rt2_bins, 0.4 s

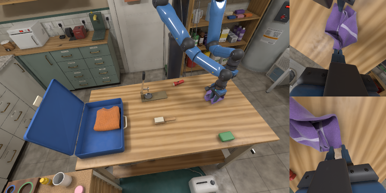R 612 70 51, 0 0 -100, 97 25 0, 25. L 513 181 93, 13 -10 -99, -87 -48 -7, 2. Base. Camera 1171 -445 837, -66 2 -75, 13 99 -8

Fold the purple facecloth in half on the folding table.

0 127 129 128 127 130 128 187 127 128 133 127 123 127 253 128 128 128
